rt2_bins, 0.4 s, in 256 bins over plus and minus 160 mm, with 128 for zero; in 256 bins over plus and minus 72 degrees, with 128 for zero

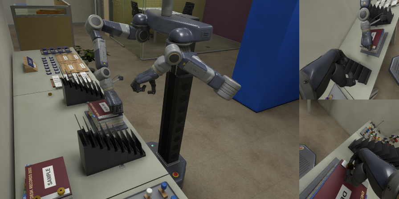R 364 85 95, 0 0 -100, -20 98 0, 10, tips 17 28 106, 18 64 107, 7 44 72, -10 40 63, -21 39 58. L 313 293 317, 0 -1 -100, -81 59 0, 23, tips 17 -20 106, 17 -73 108, 6 -43 74, -10 -40 66, -21 -39 60. Base. Camera 745 1070 795, -45 -74 -49, -87 48 6

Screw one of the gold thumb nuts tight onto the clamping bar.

0 129 129 129 129 129 47 255 128 129 128 128 127 127 128 128 125 128 128 125 128 129 126 128 128 128 128 128 128 194 128 128 128 128 128 128 128 128 128 128 128 128 128 128 128 128 128 128
